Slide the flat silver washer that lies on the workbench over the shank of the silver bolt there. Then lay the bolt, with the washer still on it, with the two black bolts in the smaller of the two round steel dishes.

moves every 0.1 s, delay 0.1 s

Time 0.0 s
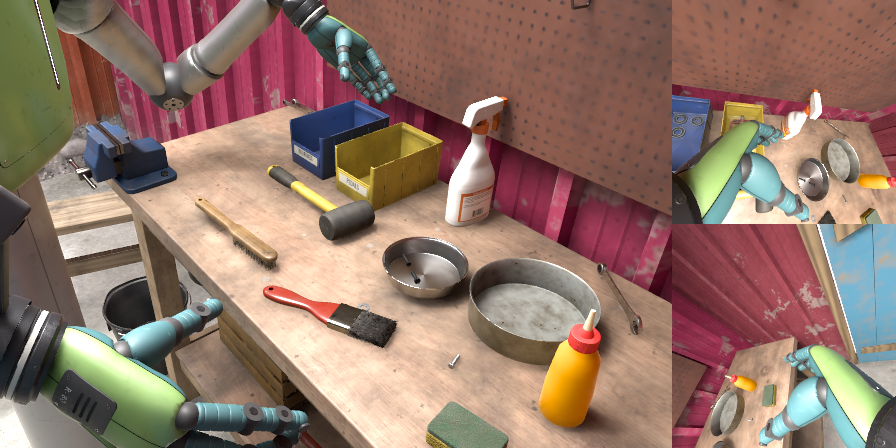C534 R483587328564540566560528425096t515488623i521606624m504606625r487607622l472604602e385627339 L513594494533552421431456442096t515512623i521394624m504394625r487393622l472396602e416613537

hold
Lm500502500
Li498500500m500519499r500511501l500502501
Li496500500m500544485r500542494l502524507
Li495500500m502554462r502563467l506554496
Lm502540457r503549448l507560468
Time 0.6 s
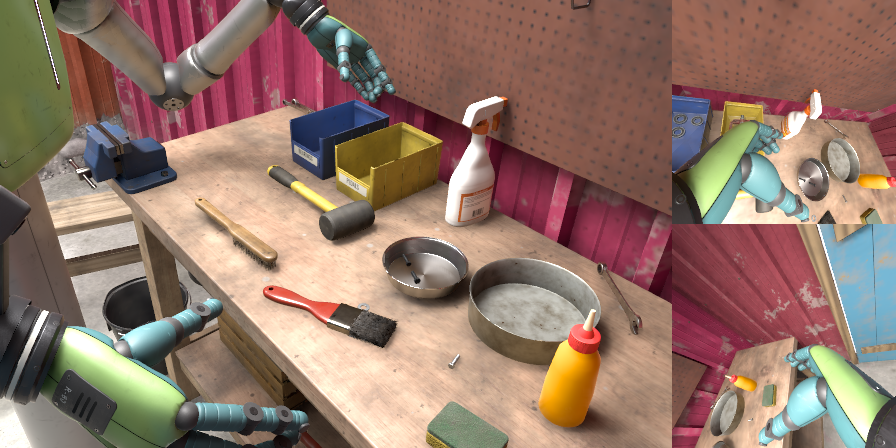C534 R483587328564540566560528425096t515488623i521606624m504606625r487607622l472604602e385627339 L513594494533552421431456442085t515512623i518395624m504429616r487425619l473412608e416613537

Li498500500m502516470r502522458l505537455
Lr501503481l501510466
Lm500501494l500500486
Lm500500496r500500498l500498495
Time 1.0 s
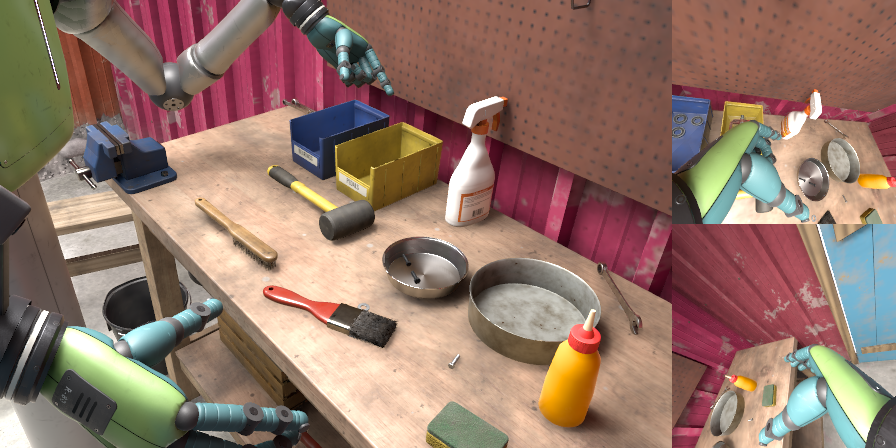C534 R483587328564540566560528425096t515488623i521606624m504606625r487607622l472604602e385627339 L513594494533552421431456442072t515512623i515395624m506456578r490461571l478462564e416613537

Rm500498500 Lm500500497r500499496l501499497
Ri498500500m500481499r500489501l500498501 Lr500499496
Ri496500500m500456485r500458494l502476507 Lr500500498l500500499
Ri495500500m502446462r502437467l506446496 Lr500500499
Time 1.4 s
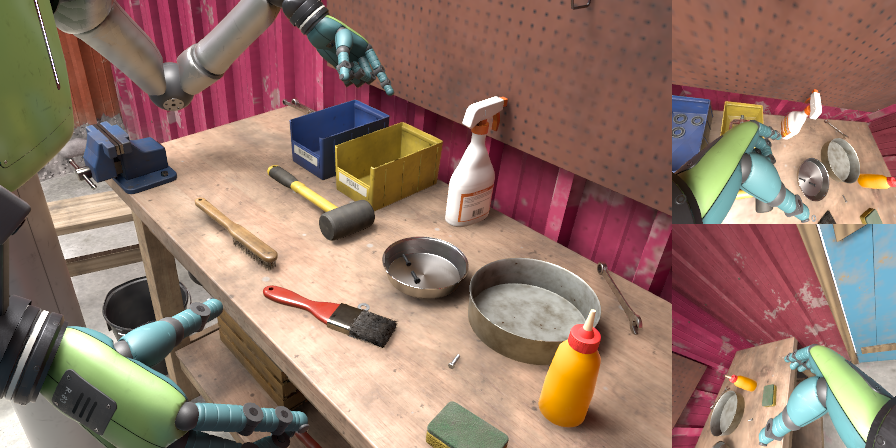C534 R483587328564540566560528425096t515488623i520606624m504593625r487598622l472602604e385627339 L513594494533552421431456442072t515512623i515394624m506456575r490460567l479461560e416613537

Rm502460457r503451448l507440468
Ri498500500m502484470l505463455
Rl501490466
Rm500499494l500500486
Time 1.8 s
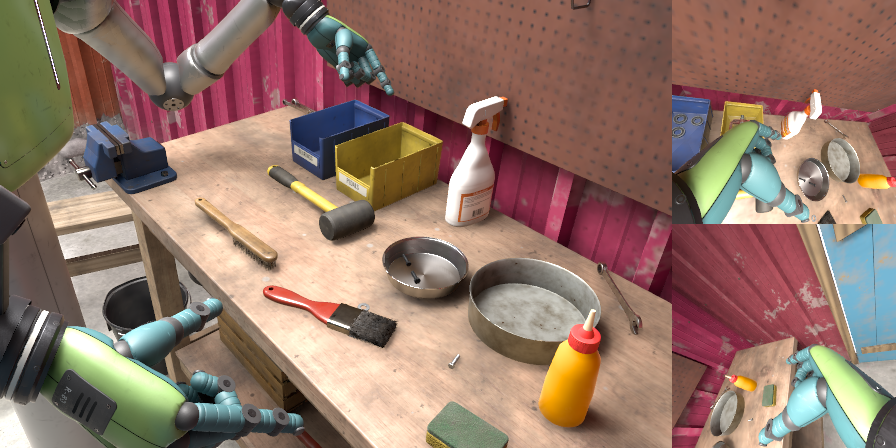C534 R483587328564540566560528425072t515488623i516605624m506544580r490540572l479537570e385627339 L513594494533552421431456442072t515512623i515394624m506456575r490460566l479461560e416613537

Ri500499500m500500496r500500495l500501494
R503503504t500506501i500494501m500500497 L500504494t500494502i500505502
R509508511t500511501i500489501 L499510484501501500500t500489502i500511502
R515513518499500500500t500512501i500486498 L499518473503503499500t500489501i500511501
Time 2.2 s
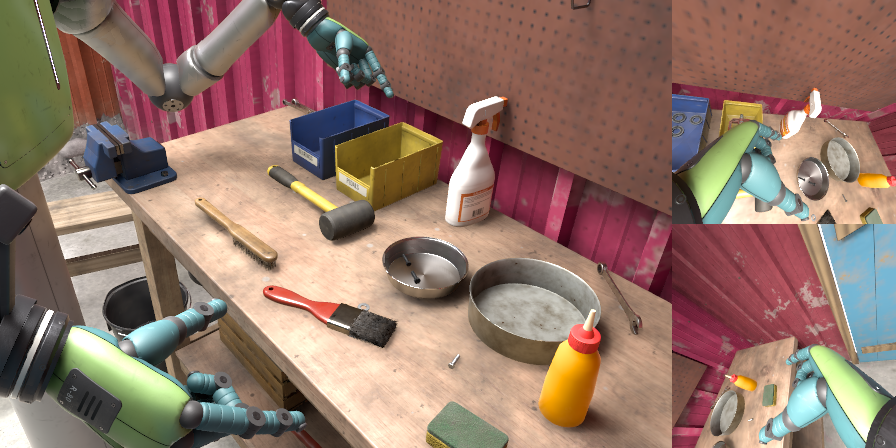C534 R484588329564540566560528425066t515492624i515601625m506544575r490540567l479539560e385627339 L513595492533552421431456442068t515509624i515398625m506456575r490460566l479461560e416613536

R520517524498499501500t500511499i500486492 L499524463505506498500t500490499i500512496
R523520527496498502500t500511493i500486484 L498525460508509498500t500492495i500510491
R523520528494498502500t500513485i500489486 L499522463511511498500t500490490i500512484
R523520529493497503500t500510484i501490491 L499521466512513497500t501488483i501511486
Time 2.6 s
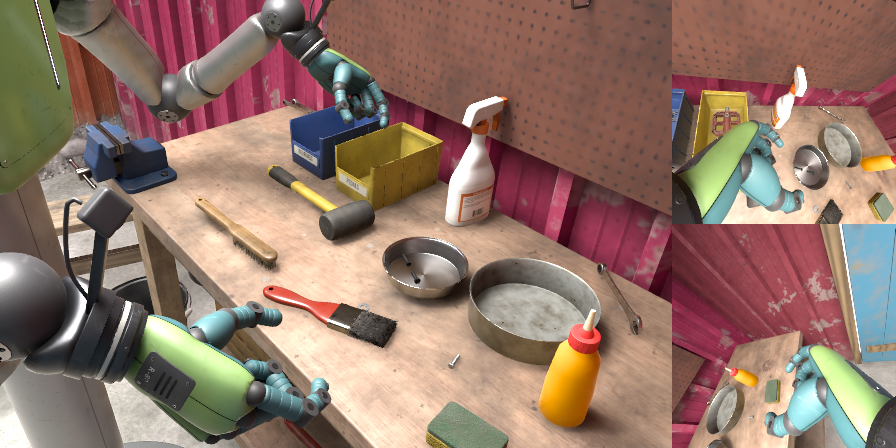C534 R492597339562544565561526425039t515508620i516580613m506544575r490540566l479539560e387629345 L512605476526560424424464446044t515495622i516415619m506456575r490460566l479461560e416617531

R524519528492497504500t501508489i502490497 L499520468511513497500t500490487i501510492
R524519528491497505500t501511495i501490499 L499520470511513497500t500489492i501510498
R523520528490496505500t501510498i500495500 L500519471512513497500t501490497i501505499
R523520528490496505500t501510500i500496501 L500518472512513497500t500497499i500501499
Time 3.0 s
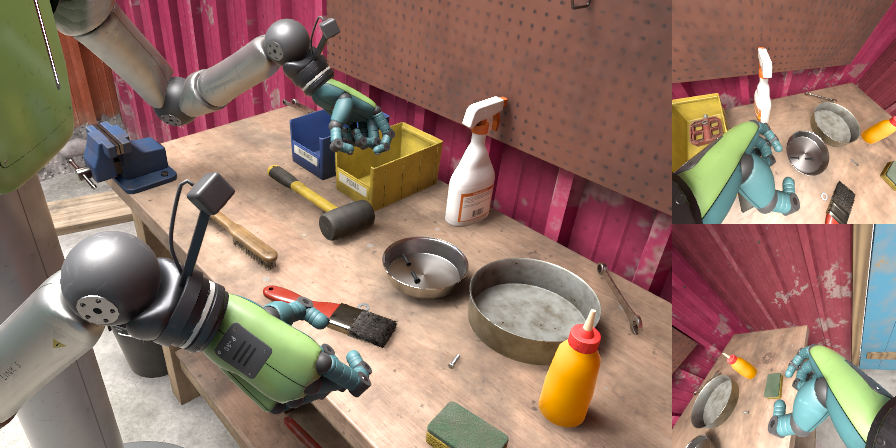C534 R504607353554558561563520425017t517523606i517567607m506544574r490540566l479539560e395629349 L512616461513573433412478459021t516479607i517430608m506456575r490460566l479461560e422617527

R524520529490496505500t501507500i500496500 L499517473512513497500t501496498i501504498m500500498r500500498l500500499
R524520529489496505500t500497500 L499517475511512497500t500502500i500502500m500500499r500500499
R523520528489496505500t500503498i502490496m500500497r500501498l500501498 L500516475511512497500t500498500
R523520528489495505500t500501500i500499500m501500500r500501500l501500500e521494500 L500516476511513497500t500497500i500503500
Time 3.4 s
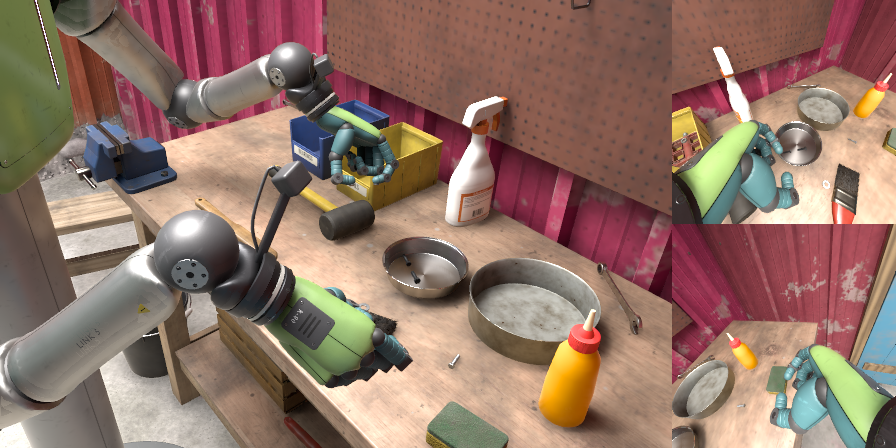C534 R514617365545571554566513426011t517527606i518562607m506544574r490540566l478539559e405628353 L511624450505584446404489474018t517477606i517432607m506456573r490460565l478461559e428617523

R522520527488495505500m500500501e523491494 L499516478511513497500t501490497i502509496m500500497r500499498l501500498
R521520526487495506500t500502499i500500501m500500501r499500500l500499500e525490496 L499514479512513497500t500499500i500501500m500500501r500500501l501500501
R521520526488495506500t500501500i500502500r500499500l499500500e526491504 L499514480512513497500t500502501i499496502
R520519524488495506500l500501500e526489503 L500514481512512497500
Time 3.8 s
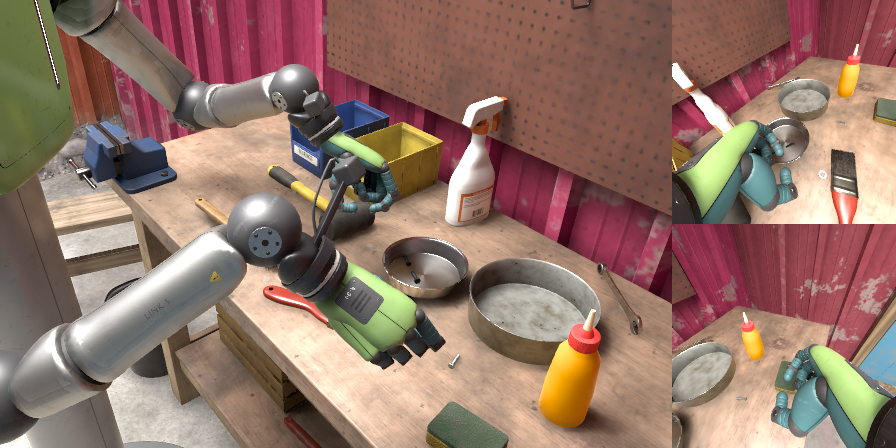C534 R522626375536582544571507429007t517530606i518561607m506544574r490540566l479539559e412625351 L511630442500591460401495489011t517472605i518436606m506457573r490460565l479461559e432616520

R519518523488495506500l501500500e527486498 L500514482511512497500
R517517521487495506500e527485498 L499513483511513497500
R515516520487495506500r500501500e526484500 L499512485511513497500
R514515519488495506500e527483501 L499511485512513497500
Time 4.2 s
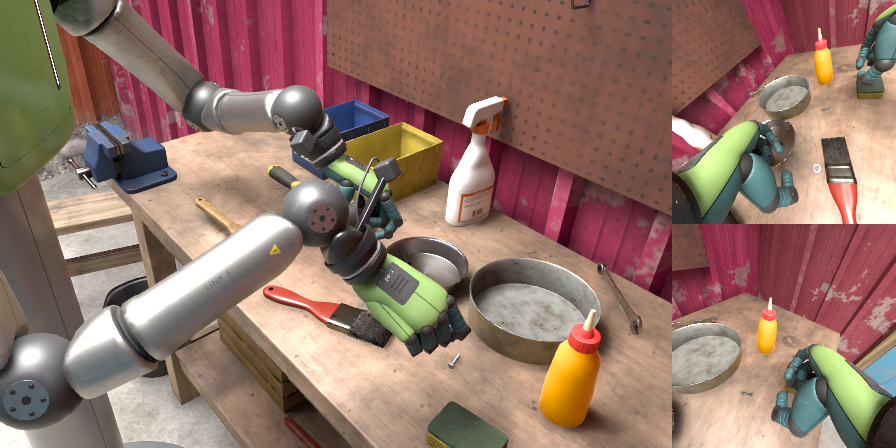C534 R530634384525592529575501434008t517531606i518564607m506544574r490540566l479539559e424620352 L510636435498597476400500508016t517474606i517432608m506456574r490460566l479461560e437615516

R514515516488495505500e526482501 L499512486512513497500
R512514514488495505500e523484506 L499511488511512497500
R511513513488495506500e521487513 L499511489511512497500
R510513512489496506500e517490516 L500511490511512498500
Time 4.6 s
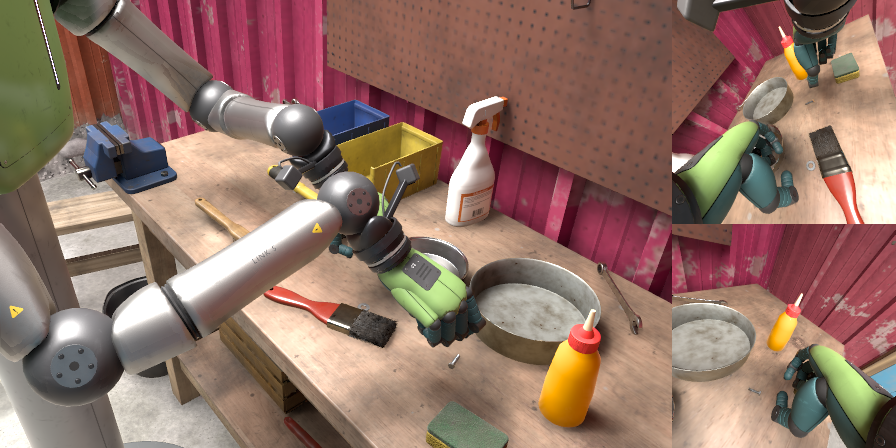C534 R535641390515598513580496440008t517531606i518564607m506544574r490540566l479539559e436612353 L510642429500600495404502528016t517474606i517432608m506456574r490460566l479461560e443613512

R508512510491497504500 L500510492509510498500
R506511508494498502500 L499511494505506499500
R504510505 L499511495502503499500
R502508503 L500509497
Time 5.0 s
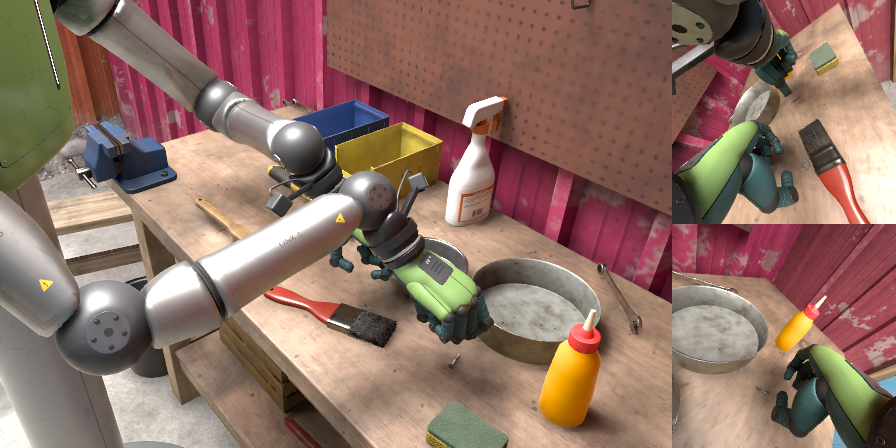C534 R538647393509600502583494444008t517531606i518564607m506544574r490540566l479539559e441609360 L510647427503600506408500540016t517474606i517432608m506456574r490460566l479461560e446612509

R501505501 L500505499500500500500
L500502500
R500501500
hold
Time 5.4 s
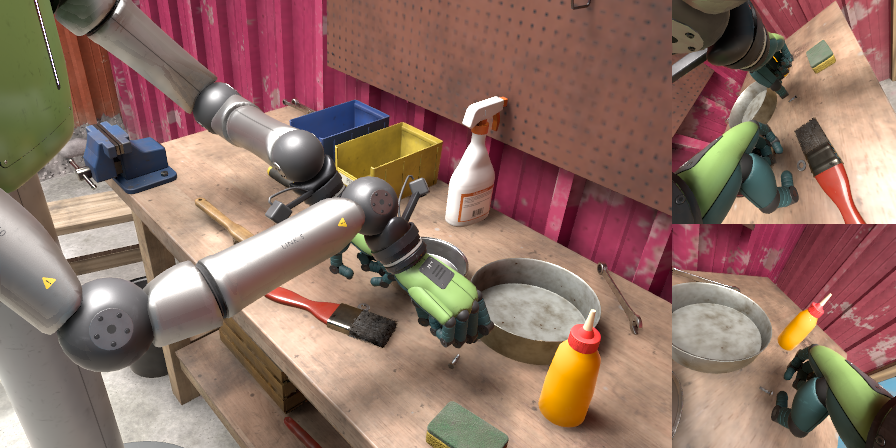C534 R539649394509600502583494444008t517531606i518564607m506544574r490540566l479539559e442609361 L510649426503600506408500540016t517474606i517432608m506456574r490460566l479461560e445612508

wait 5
R502508500 L501508499
R503515500 L502516498
R504519500 L503520497
R503520500500501500500 L502520498
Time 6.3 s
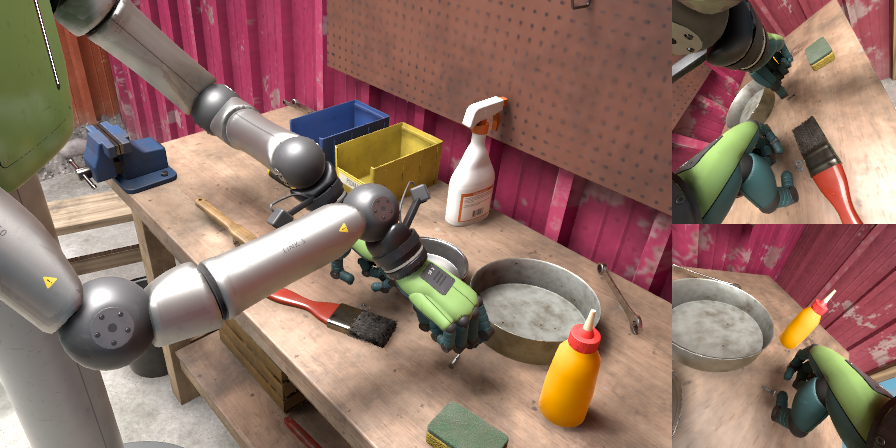C534 R539652394509600502583494444008t517531606i518564607m506544574r490540566l479539559e441609362 L511652426503600506408500540016t517474606i517432608m506456574r490460566l479461560e445613507

R502517500 L501517499
R501512500 L501512499
R500510500 L501510499
R500508500 L500508500
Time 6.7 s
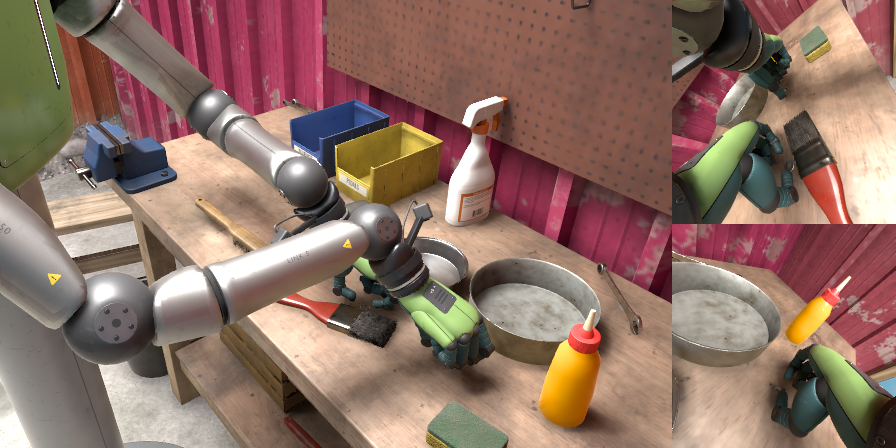C534 R540659394509600502582494443008t517531606i518564607m506544574r490540566l479539559e441610364 L511659425503600507408500540016t517474606i517432608m506456574r490460566l479461560e443615505

R500506500 L500506501
R500504500 L500505500
R500502500
R501501500
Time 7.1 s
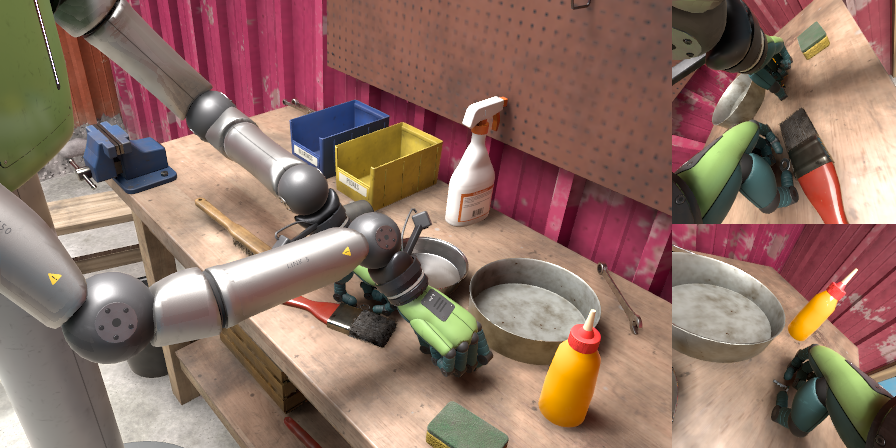C534 R540662394509600502582494443008t517531606i518564607m506544574r490540566l479539559e441610365 L512662425503600506408500540015t517474606i517432607m506456574r490460566l479461560e442615505

L499502500
hold
hold
R500502500
R500504500
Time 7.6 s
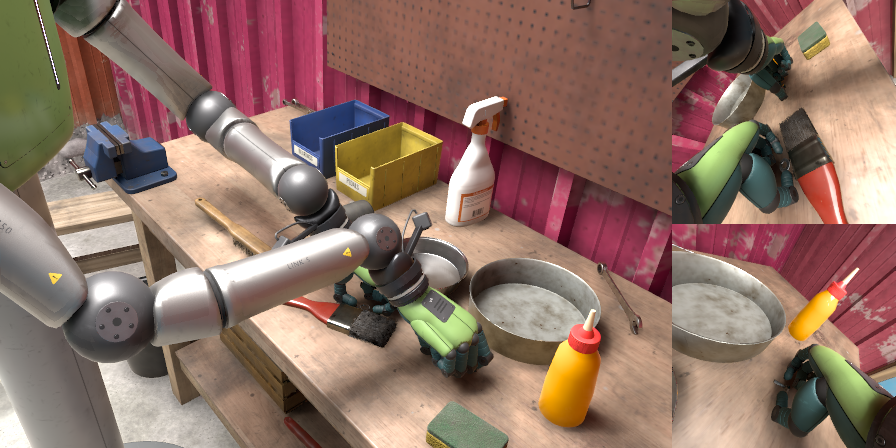C534 R541663394509600502582494443008t517531606i518564607m506544574r490540566l479539559e441610365 L512662425503600506408500540015t517474606i517432607m506456574r490460566l479461560e442615505

Li500499502
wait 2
Li499498502
Rt501502501i500498501 Lt500497500i500502501
R500501498t500504501i500496501 Lt500495500i500505500
R501501496i500495500 L499501501
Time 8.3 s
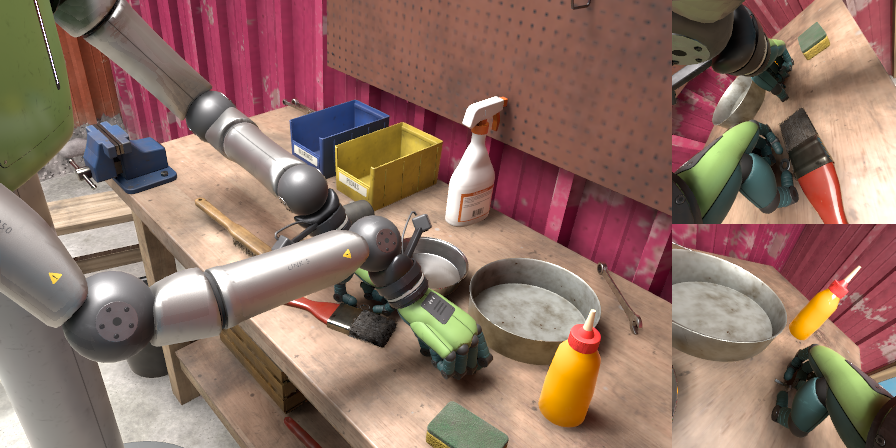C534 R540663394509600502582494443008t517531606i518564608m506544574r490540566l479539559e441610366 L512662425503600506408501540015t517474606i517432608m506456574r490460566l479461560e442615505

R501501496t500503500i501494500m500500501 Li501505500
Ri501495500 Lt500498500i500504500
Rt500501500i501495500 Li500504500
Rt500502500i500495499 Lt500498500i500504500
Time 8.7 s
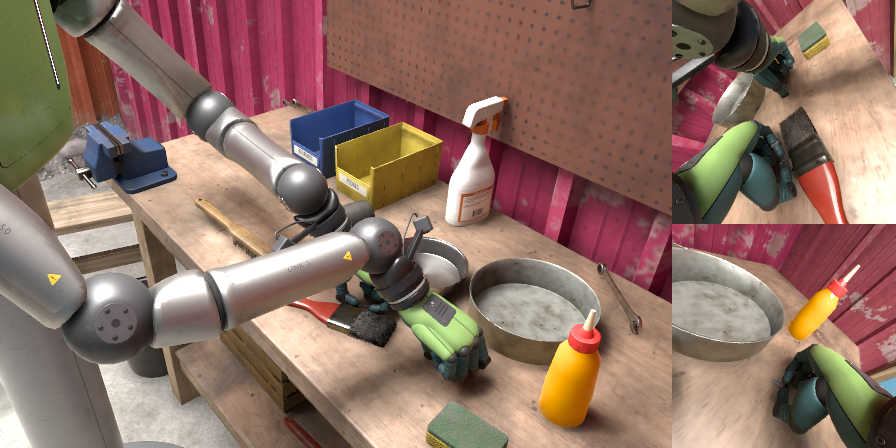C534 R541663392509600502582494443000t518535606i519557608m506543574r490540566l479539559e441610365 L511662425503600506408500540007t517469606i518438607m506456574r490460566l479461560e442615505

Rt500502500i500495499 Lt500501500i500501500
Rt500501500i500499500 Lt500499499i500501499m500500498r500500498l500500498
Rt500500499i500498499m500500499r500500499 Lt501498499i501503499m500500497r500500497
Rm500500497r500500497l500500498 Lt501497499m500500497r500500497l500500497
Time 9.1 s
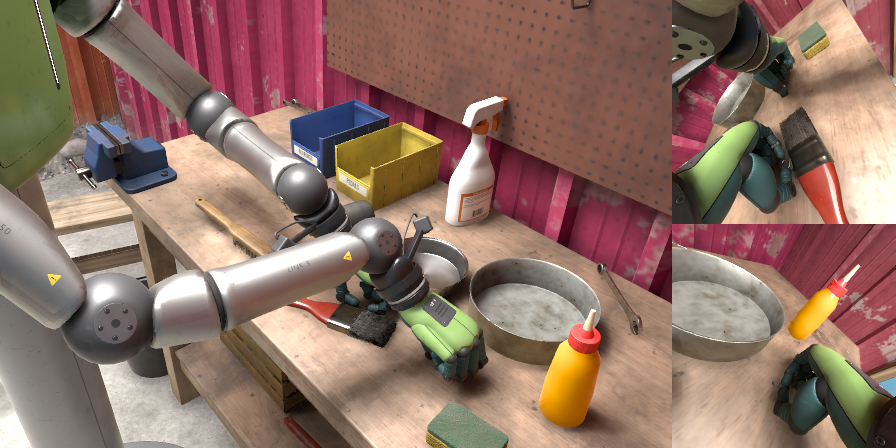C534 R541663392509600502582494443000t518537606i519553608m506543575r490540566l479539559e441610365 L511662425503600506408500540007t517469606i518439607m506456574r490460566l479461559e442615505

Rt500502499i500497498 Lm500500497r500500497
Rm500500497r500500497l500500498 Lt500498499i500503499m500500497l500500498
Ri500498499m500500497l500501498 Lr500499498l500499498
Rm500500497r500501498
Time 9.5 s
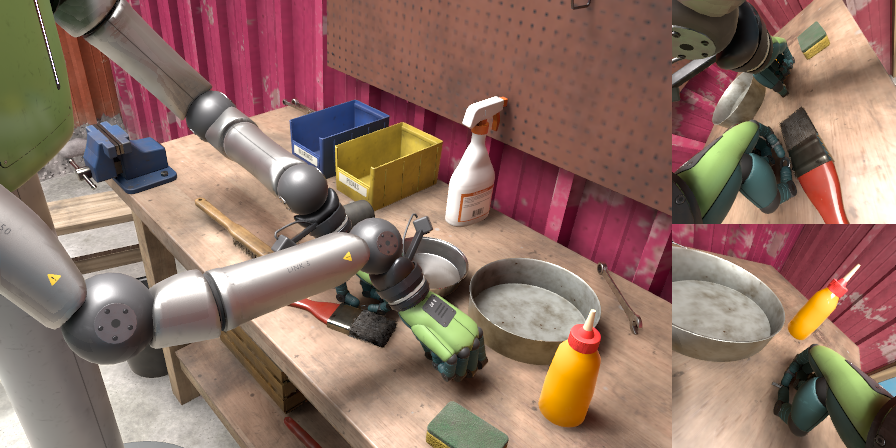C534 R541663392509600502582494443000t518536606i519552607m507544571r490540563l479539557e441610365 L511662425503600506408500540006t518469607i518439608m506456570r490460562l479461556e442615505

Rl500501498
hold
hold
R500499500 L501500500e503497501
L501499500
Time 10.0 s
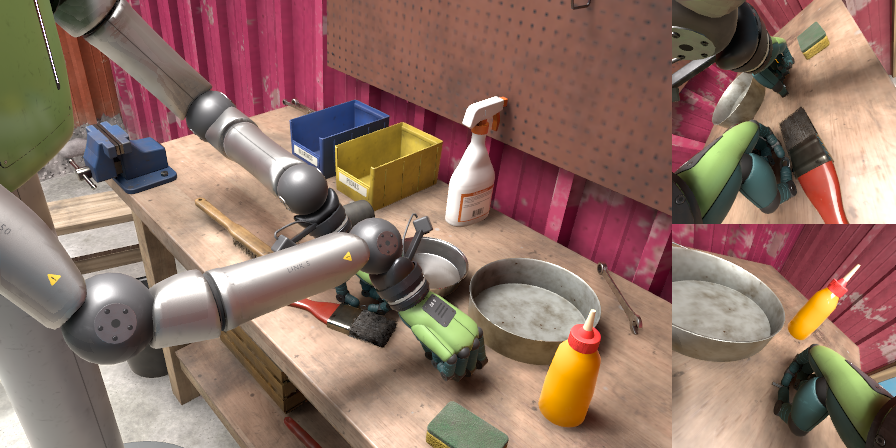C534 R541663392509600502582494443000t517537606i519552608m507544569r490541561l479540555e441610365 L511662425503600506408500540006t518469607i518439608m506456569r490459561l479460555e442615505

R500498500 L500497500
R500496500 L500496500
R500494500 L500494500
R501492500 L500492500
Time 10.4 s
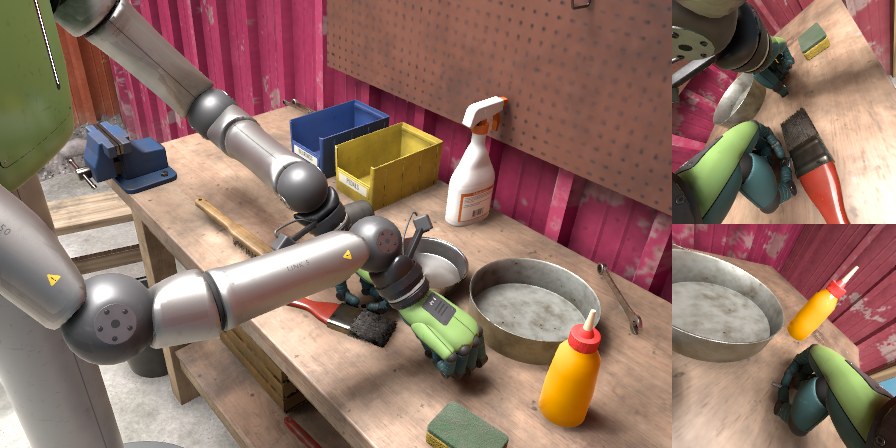C534 R541662392509600502582494443000t517537606i519552608m507544569r490541561l479540555e441610365 L511661425503600506408500540006t518469607i518439608m506456569r490459561l479460555e443614506

R500490500 L500490500
R500490499 L500489499
R500493499 L500492499
R500496500 L500496500
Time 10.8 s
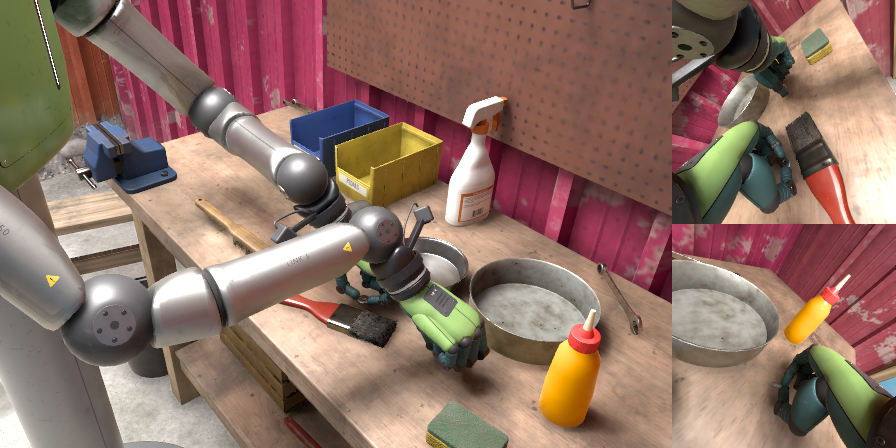C534 R541659392509600502582494443000t517537606i519552608m507544569r490541561l479540555e441610364 L511657425503600506408500540006t518469607i518439608m506456569r490459561l479460555e444614506

hold
R500500500
hold
hold
R496493501502499499500e498501491 L498493501497502499500
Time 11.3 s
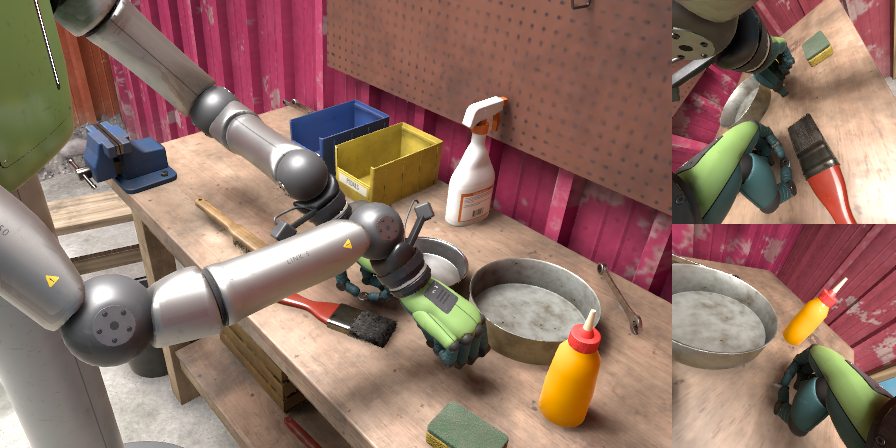C534 R541658392509600502582494443000t517537606i519552608m507544569r490541561l479540555e441610364 L511656425503600506408500540006t518469607i518439608m506456569r490459561l479460555e444613506

R492486503505497498500 L496486502494504498500
R486486505508494496500 L493484504490507497500
R482488507510492494500 L491485504487509496500
R477490508512492493500 L489486505486509495500
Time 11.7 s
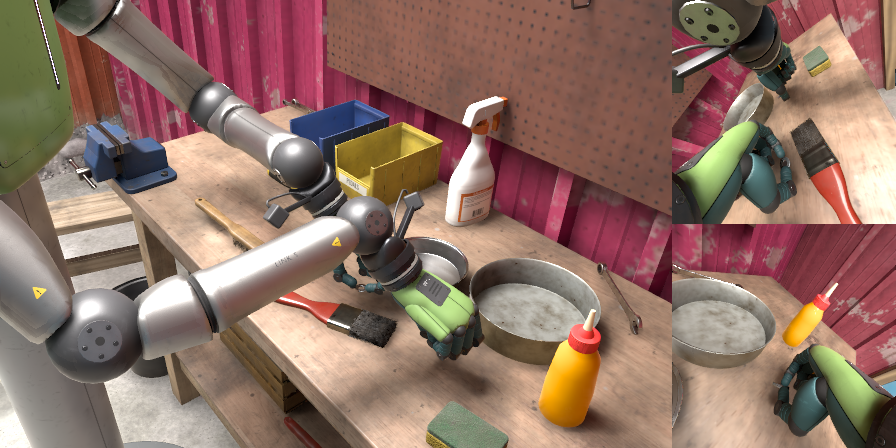C534 R538653394512599509585494447000t517537606i519552608m507544569r490541561l479540555e438612358 L510651426506600497411506545006t518469607i518439608m506456569r490459561l479460555e442613512

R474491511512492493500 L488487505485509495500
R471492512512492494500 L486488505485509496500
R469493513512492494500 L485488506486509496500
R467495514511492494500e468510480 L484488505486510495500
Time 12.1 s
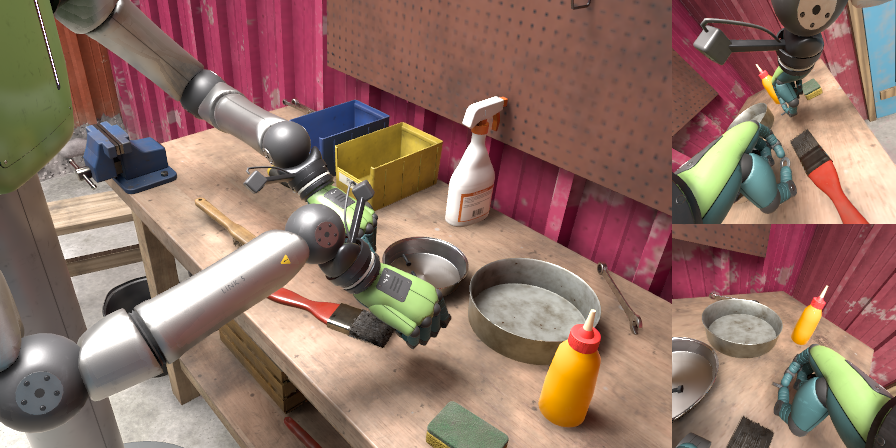C534 R527648399520594528590493457000t517537606i519552608m507544569r490541561l479540555e425618349 L505645427511596474419524554006t518469607i518439608m506456569r490459561l479460555e435612525

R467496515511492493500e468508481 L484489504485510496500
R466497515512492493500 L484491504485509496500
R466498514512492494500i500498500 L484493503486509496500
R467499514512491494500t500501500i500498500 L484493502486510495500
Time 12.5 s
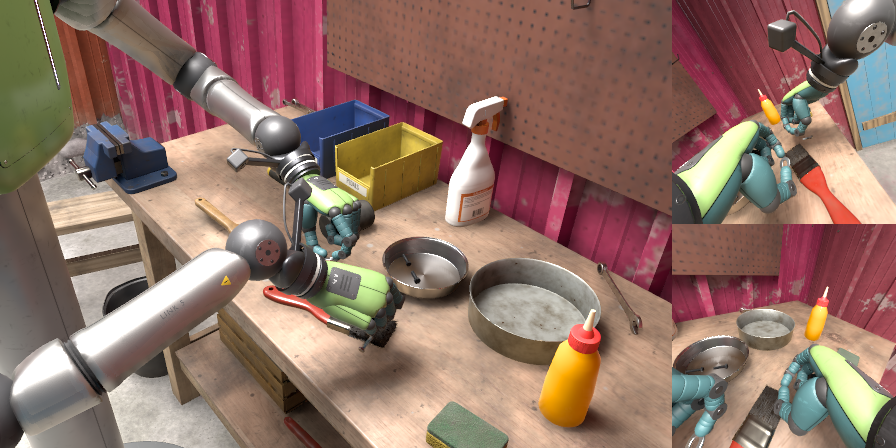C534 R512646407525585546594490466000t518538605i519551607m507544568r490541561l479540555e410622341 L497640428512587453430541558006t518469607i518439608m506456569r490459561l479460555e429606537

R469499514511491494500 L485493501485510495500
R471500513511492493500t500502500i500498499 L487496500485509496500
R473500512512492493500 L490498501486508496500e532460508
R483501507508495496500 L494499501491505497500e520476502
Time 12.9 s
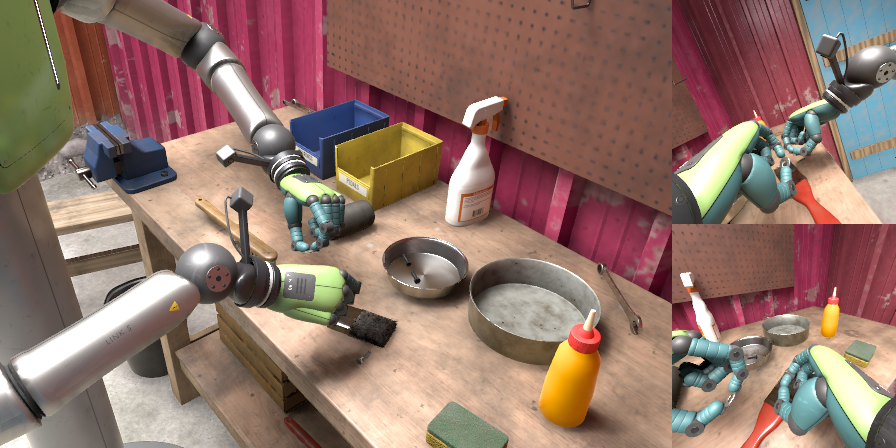C534 R498645414526573563596485477000t518538606i519550608m507543568r490541561l479540555e396624336 L491636428510574434442558556006t518469607i518439608m506456569r490459561l479460555e435593546

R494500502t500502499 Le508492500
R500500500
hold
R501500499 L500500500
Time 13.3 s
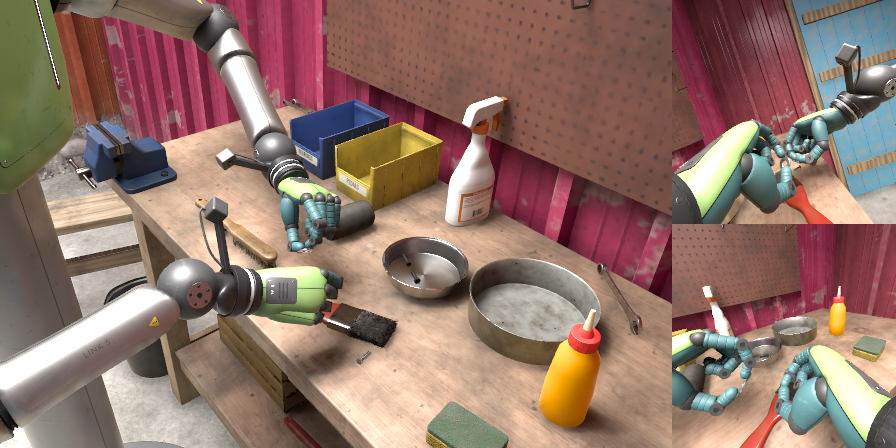C534 R494645416526568569596483480000t517538606i519550608m507543568r490541561l479540555e392624334 L489636428509568427446564554006t518469607i518439608m506456569r490459561l479460555e440587547

R504498492498502501500t500499500i500502500m500500501r499500501l500500501 L499499502
R508498484496504503500t500495501i499508500m500500502r499500502l500499502 L497499504
R510498481492506505500t500492501i498512500m499501504r500500503l500499504 L495498506
R511497482489508506500r500500502l501499504 L494497507
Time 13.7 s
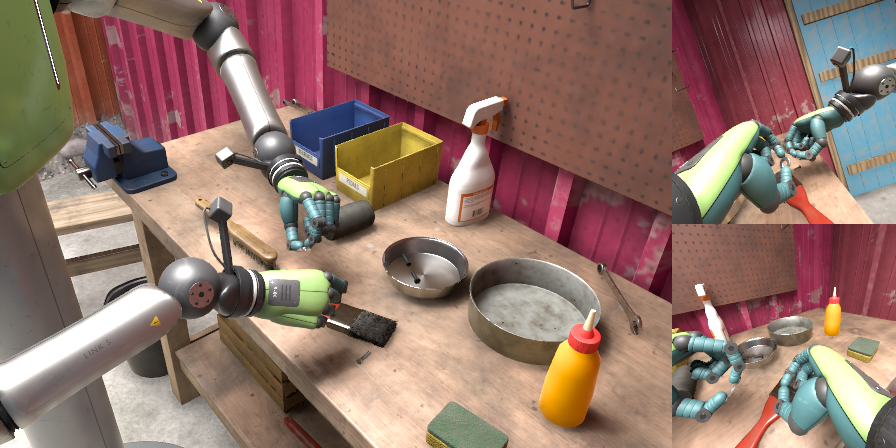C534 R495644412527570566596485477000t517537606i519553607m507543569r490541562l478540556e393623333 L488636429509568428446564554006t518469607i518439608m506456569r490459561l479460555e439586547

R510498485489510507500t500496500i499506500m500500502r500500502l500500502 L494497508
R509499486488510508500m500500502l500500501 L495498508
R509500488488510508500r500499501 L495498507
R508500489488510507500m500500501r500499501e520500511 L496498505
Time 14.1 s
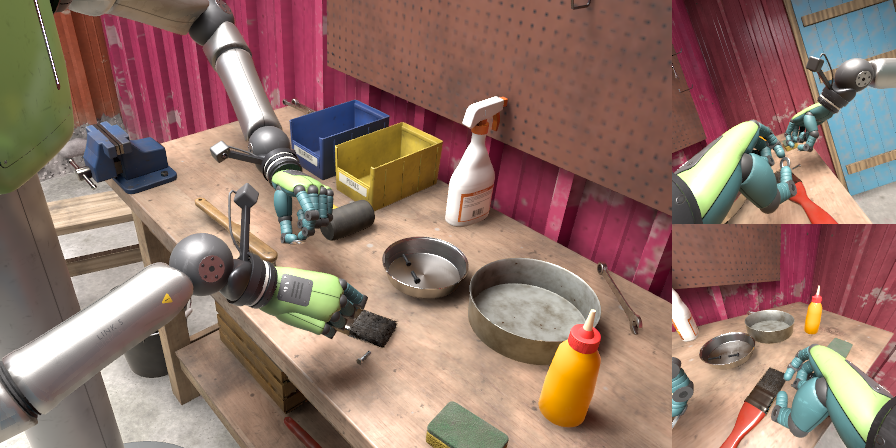C534 R500644404526583550594490467008t517530606i518563608m506544573r490541565l478539559e398624336 L486635432509568428446564554006t518469607i518439608m506456569r490459561l479460555e437584550

R507501490488509508500 L497499503
R507502490488509508500 L499499502
R507502493488510507500
R506503494488510507500
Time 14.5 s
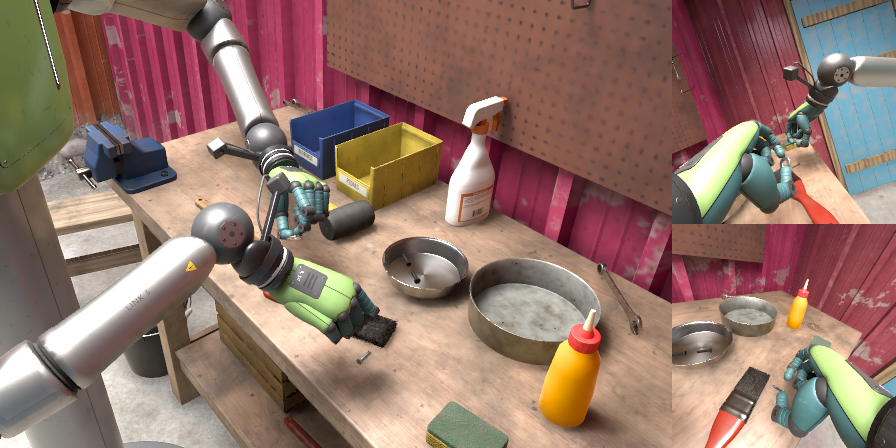C534 R503645399522593531589494455009t517530606i518564608m506544574r490540566l478539560e407624342 L485634434509568428446564554006t518469607i518439608m506456569r490459561l479460555e436583552

R506504495488510508500
R505504496488509507500
R504504498490507506500
R503504498493506505500
